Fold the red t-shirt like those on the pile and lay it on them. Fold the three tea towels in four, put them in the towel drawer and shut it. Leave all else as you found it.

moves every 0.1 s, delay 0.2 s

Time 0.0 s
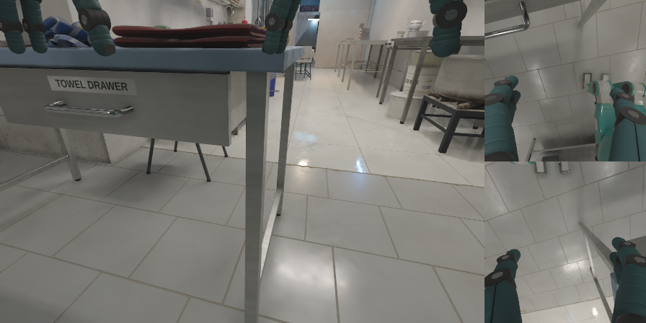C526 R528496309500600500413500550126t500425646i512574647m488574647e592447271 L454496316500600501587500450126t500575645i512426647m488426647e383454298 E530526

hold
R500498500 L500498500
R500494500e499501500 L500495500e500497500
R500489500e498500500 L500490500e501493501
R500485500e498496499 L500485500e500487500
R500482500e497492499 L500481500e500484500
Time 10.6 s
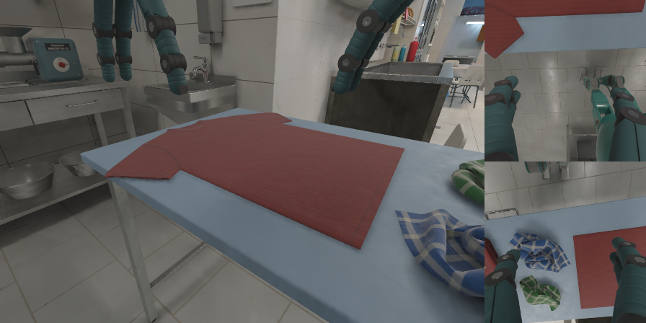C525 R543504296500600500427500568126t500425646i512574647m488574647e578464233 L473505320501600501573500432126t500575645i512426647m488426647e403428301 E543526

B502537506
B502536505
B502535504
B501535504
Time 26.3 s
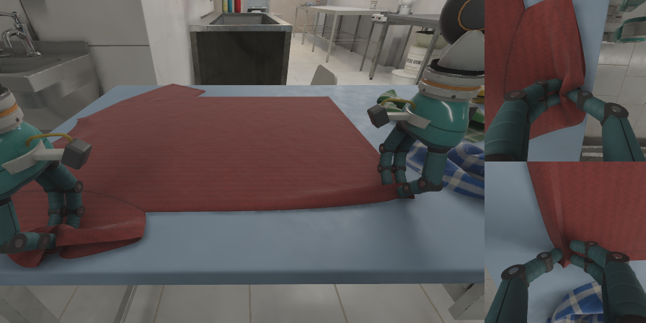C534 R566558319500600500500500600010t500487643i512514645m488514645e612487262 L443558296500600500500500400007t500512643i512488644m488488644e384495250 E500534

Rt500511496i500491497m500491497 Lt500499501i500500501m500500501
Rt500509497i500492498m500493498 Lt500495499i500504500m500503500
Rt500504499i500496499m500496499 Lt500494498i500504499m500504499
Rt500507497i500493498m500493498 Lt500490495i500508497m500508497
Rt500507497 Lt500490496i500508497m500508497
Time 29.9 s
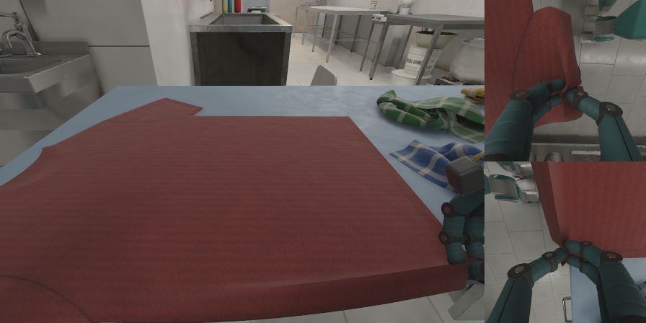C534 R566556283500600500500500600000t500493643i512508645m488508645e628482246 L443554260500600500500500400000t500506642i512493645m488492645e373491235 E500534

hold
hold
hold
hold
hold
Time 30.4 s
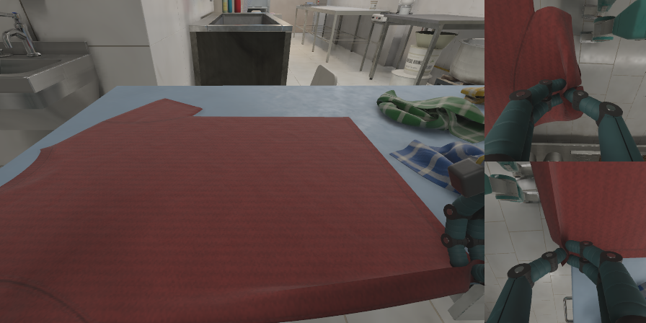C534 R566556283501600500500500600000t500493643i512508645m488508645e629482245 L443553260500600500500500400000t500506642i512493645m488492645e373491234 E500534

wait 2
R500498501496500500500 L500490505498500500500
R501494503493500500500 L500480510496500500500
R501493505492500500500 L500476512496500500500
R500494504491500500500 L500477512496500500500
R499493504491500500500 L500477511495500500500
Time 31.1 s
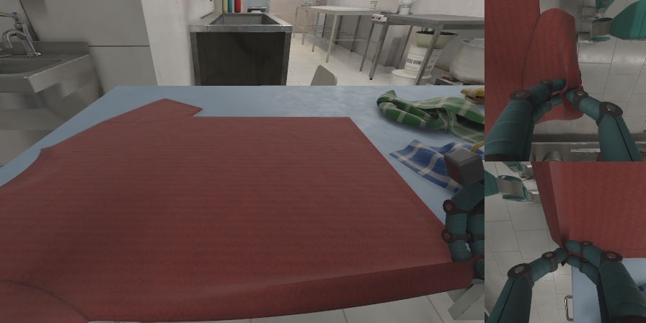C534 R566554284500600493500507600000t500493643i512508645m488508645e628482247 L443548262500600496501496400000t500506642i512493645m488492645e374489237 E500534

R500493504491500500500 L500477512495500500500
R500494504491500500500 L500480516495500500500
R500495503490500500500 L500484519495500500500
R500495504490500500500 L500485520495500500500
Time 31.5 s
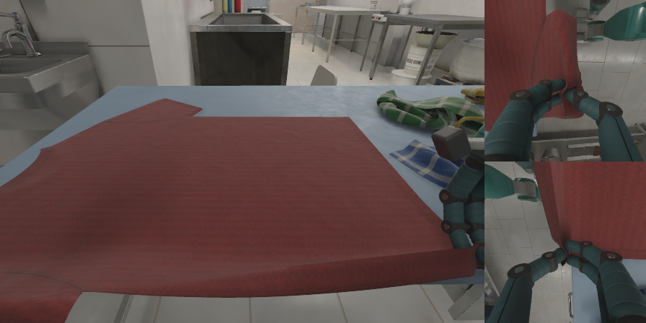C534 R566551285500597478500522597000t500493643i512508645m488508645e624482252 L443537269500599489501489401000t500506642i512493645m488492645e376483243 E500534

R500496504490500500500 L500485520495500500500
R500496504490500500500 L500485520496500500500e508489515
R500496503491500499500 L500485520496500500500e508483516
R501496503491499499500 L500485521495500500500e508481516
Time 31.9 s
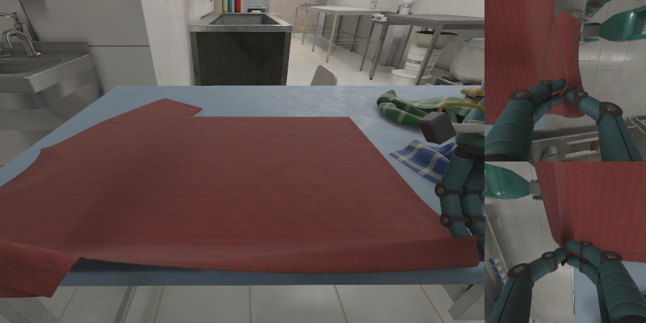C534 R566549286500594465500535594000t500493643i512508645m488508645e620482256 L443531276500598482501482402000t500506642i512493645m488492645e379482248 E500534

R501496504491499500500 L500486519495501500500e509482514
R500498502494500500500 L500491511e506489508
L500497504
hold
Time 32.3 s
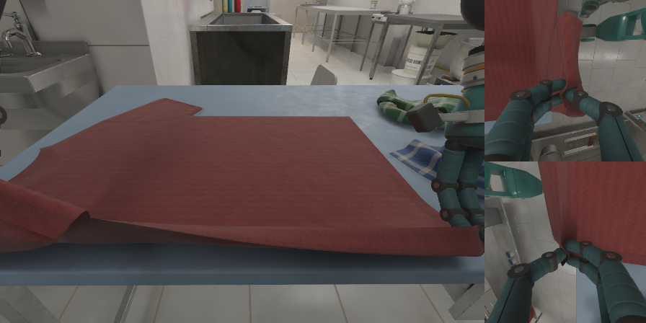C534 R566546288500588452500548588000t500493643i512508645m488508645e615483260 L443524284500597475500475403000t500506642i512494645m488492645e383473255 E500534

hold
hold
hold
hold
hold
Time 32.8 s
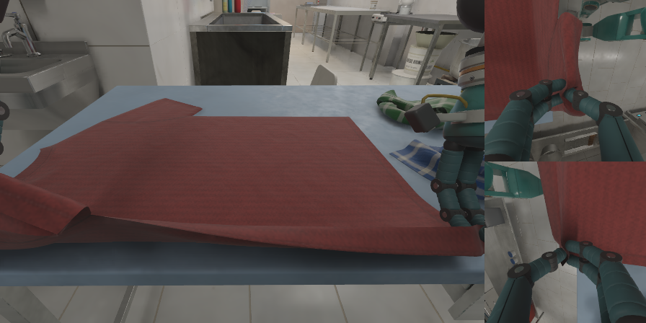C534 R566547288500588452500548588000t500493643i512508645m488508645e615483261 L443524285500597475500475403000t500506642i512494645m488492645e383473256 E500534

B508500500
B523500500
B538500500
B547500500
B547500500
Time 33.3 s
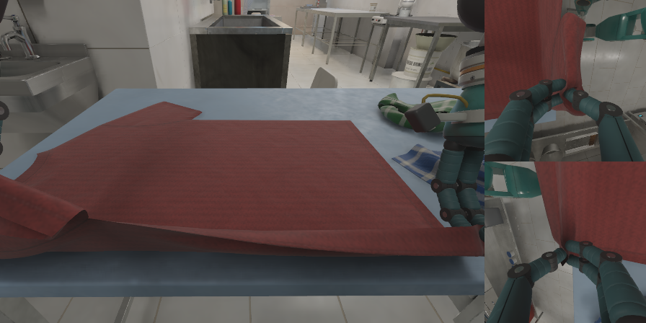C534 R566546288500588453500547588000t500493643i512508645m488508645e615484262 L443524285500597476500476403000t500506642i512494645m488492645e383473256 E500534

B538500500
B522500500
hold
hold
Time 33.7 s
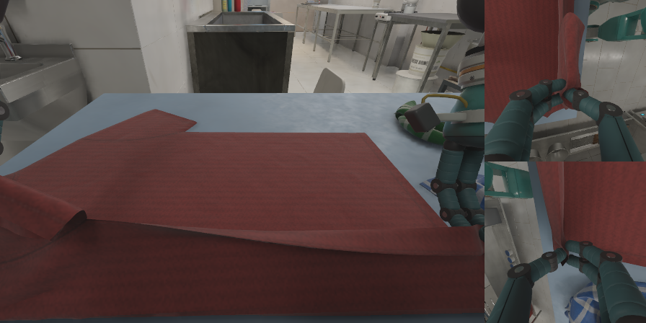C534 R566547287500588452500548588000t500493643i512508645m488508645e615483258 L443524285500597475500475403000t500506642i512494645m488492645e383473253 E500534

hold
hold
hold
hold
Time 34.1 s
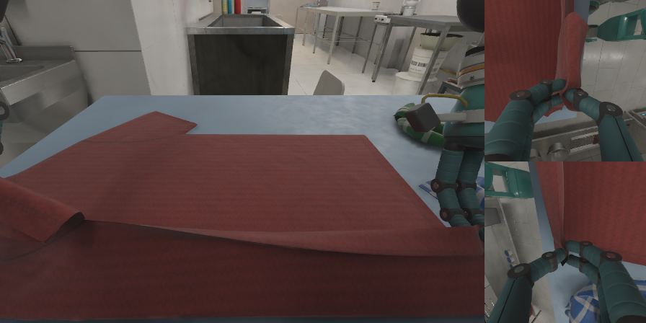C534 R566546288500588452500548588000t500493643i512508645m488508645e615484261 L443524285500597476500476403000t500506642i512494645m488492645e383473256 E500534

hold
hold
hold
hold
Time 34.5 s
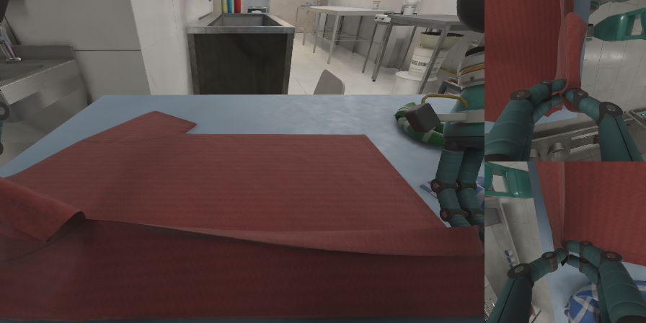C534 R566547288500588452500548588000t500493643i512508645m488508645e615483261 L443524285500597475500475403000t500506642i512494645m488492645e383473256 E500534

hold
hold
hold
hold
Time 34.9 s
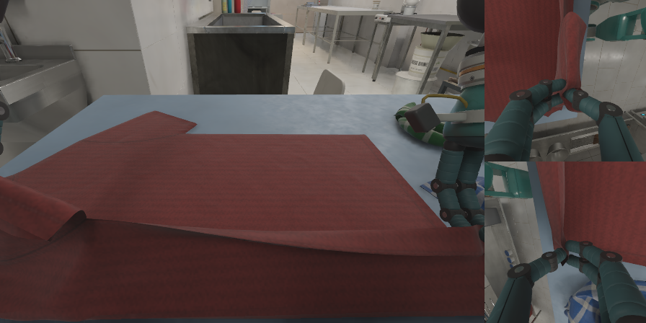C534 R566547288500588452500548588000t500493643i512508645m488508645e615483261 L443524285500597475500475403000t500506642i512494645m488492645e383473256 E500534

E500507
E500528
E500556
E500574
E500570
E500546
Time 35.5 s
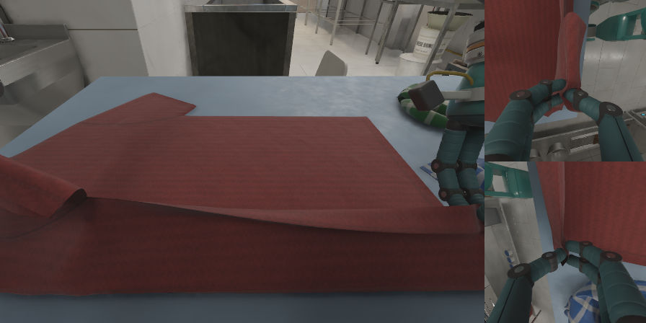C540 R566544289500588452500548588000t500493643i512508645m488508645e615481262 L443521286500597475500475403000t500506642i512494645m488492645e383471257 E500540

hold
hold
hold
hold
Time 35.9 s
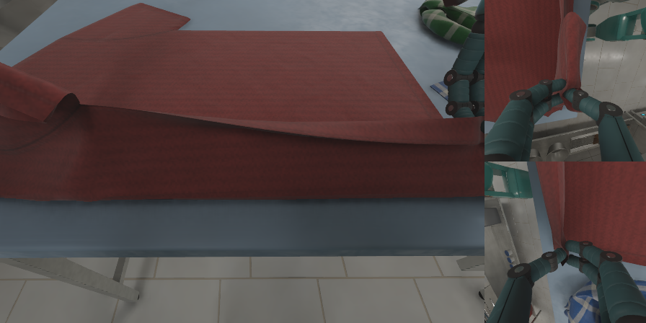C554 R566538293500588452500548588000t500493643i512508645m488508645e615475266 L443516290500597475500475403000t500506642i512494645m488492645e383465260 E500554

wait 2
R500501501497500500500 L500505509499500500500
R500502501494500500500 L501511518
R500503502493500500500 L501514522498500500500
R501503502494500500500e491499507 L501513521
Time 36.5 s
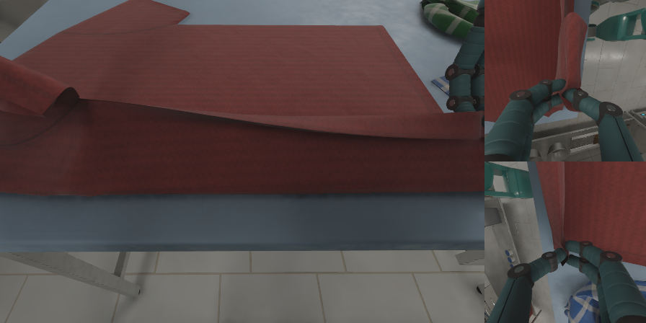C554 R566538293500587451500549587000t500493643i512508645m488508645e614475266 L443516291500597475500475403000t500506642i512494645m488492645e383465261 E500554

R501504501494499500500 L501512521499500500500
R501503501494499500500e490498508 L501512521499500500500
R500504501493500500500 L501514521499500500500
R500503503494500500500e490499509 L501513521499500500500
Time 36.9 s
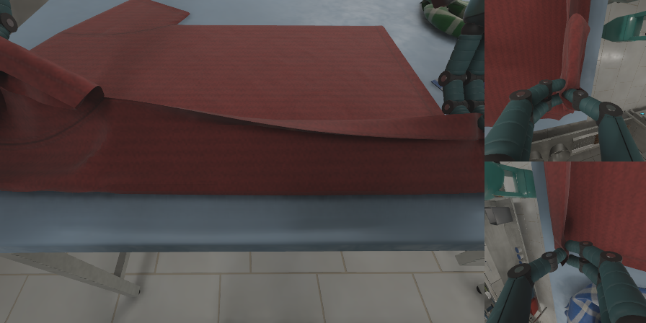C554 R566540293500582442499558582000t500493643i512508645m488508645e611476269 L444522301500596472500472404000t500506642i512494645m488492645e389469266 E500554

R501503502495500499500 L501515517
R501502501496500499500e493497506 L501517514
R500502500497500500500e494496505 L500518513
R499502501497500500500e493497505 L500518512
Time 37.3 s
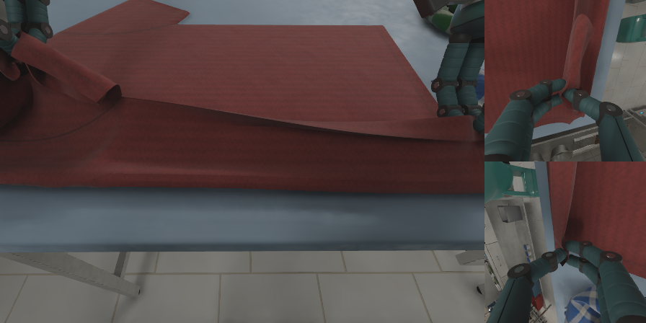C554 R566541294501576435499565576000t500493643i512508645m488508645e606476272 L444528309500595470500470405000t500506642i512494645m488493645e395472270 E500554

R500503501496500500500e493499505 L501519512
R501503501497500500500e493499504 L500518513
R500502500497500500500e494499504 L500518513
R500501501497500500500e493498504 L501516511
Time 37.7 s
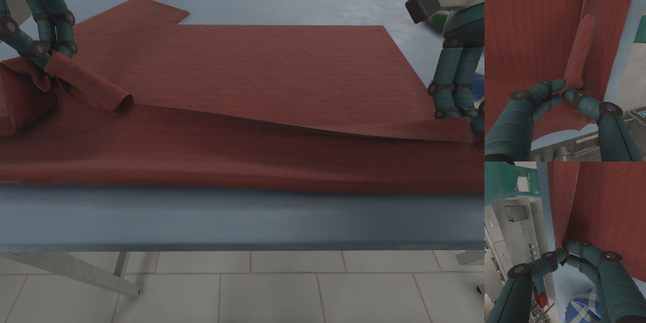C554 R566542294501573431500569573000t500493643i512508645m488508645e603475275 L444536315501596470500470404000t500506642i512494644m488493645e399476273 E500554

L500512506
hold
hold
hold
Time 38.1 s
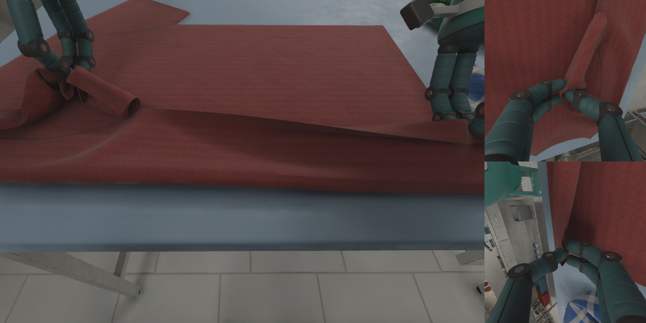C554 R566542294501570428500572570000t500493643i512508645m488508644e601474276 L444543319500595470500470405000t500506642i512494644m488493645e404479274 E500554

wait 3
L500500500
hold
Rt500517491i500486494m500487494 Lt500484491i500513494m500514494
Rt500509496i500493497m500493497 Lt500492496i500506497m500507497
Rt500496501i500504501m500504501 Lt500506502i500494501m500495501
Rt500491502i500508502m500508502 Lt500512503i500490502m500491502
Rt500489503i500508502m500508502 Lt500513503i500489502m500490502
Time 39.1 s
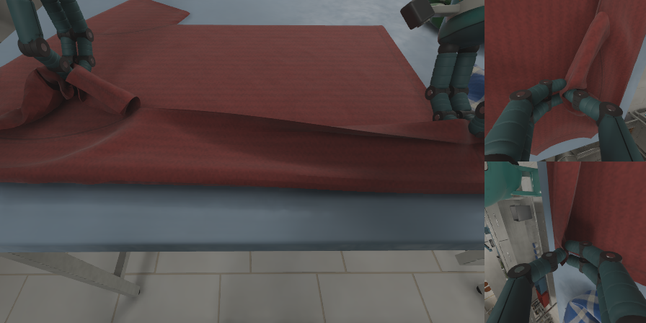C554 R566542294501570428500572570000t500493643i512508645m488508645e601474276 L444543319500596471500471404000t500506642i512494645m488492645e404478274 E500554

Rt500492502 Lt500508502i500493501m500494501
Rt500497500i500502500 Li500497501
Rm500501500
Rt500497500i500503500m500504500 Lt500504500i500496500m500496500
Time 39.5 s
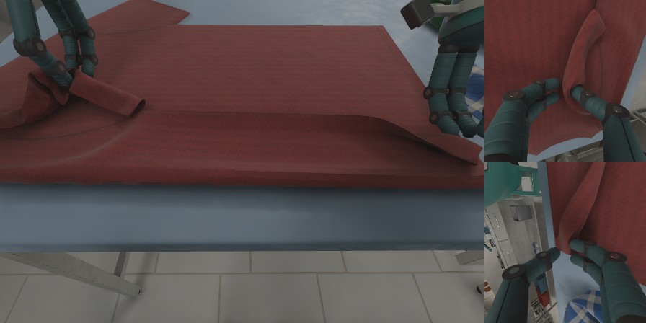C554 R566542294501570428500572570016t500483645i512516647m488516647e601474276 L444543319500596471500471404019t500518646i512483647m488483647e404478274 E500554

Rm500503500
hold
hold
Rt500496500i500504500m500504500 Lt500505500i500495500m500495500
hold
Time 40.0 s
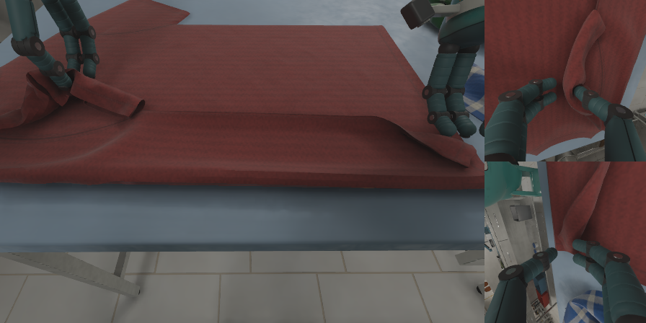C554 R566542294501570428500572570022t500480645i512519647m488519647e601474276 L444543319500596471500471404025t500522646i512479647m488480647e404478274 E500554

hold
hold
R500499502501500500500t500499500i500502500m500502500 L500499502501500500500t500501500i500499500m500499500
R500497507504500500500 L500495505503500500500m500499500
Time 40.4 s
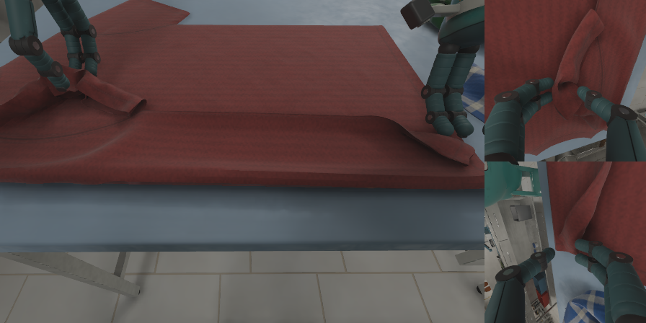C554 R566542294501570428500572570028t500476646i512522647m488522647e601474276 L444543319500596471500471404034t500526646i512475647m488475647e404478274 E500554

R500495511506500500500t500499500 L501492508504500500500t500501500i500499500m500498500
R500494512506500500500t500499500 L501491508505500500500m500499500
R500495513506500500500t500498500i500501500m500501500 L501492508505500500500t500501500i500498500m500499500
R500495513507500500500t500499500 L500492508505500500500m500499500
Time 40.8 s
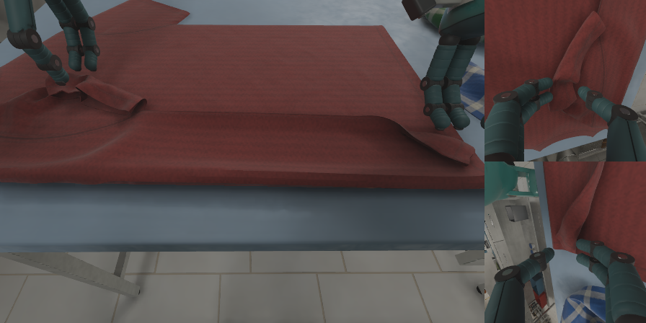C554 R566541297501573432500568573031t500476646i512524647m488524647e601473276 L444541322500597474500474403036t500527646i512474647m488474647e403477274 E500554

R500495512507500500500t500499500i500501500m500501500 L500491508505500500500t500501500
R499495512507500500500t500499500m500501500 L501491508505500500500m500499500
R499493514508500500500 L501490507505500500500
R500488517512500501500 L500487505507500500500
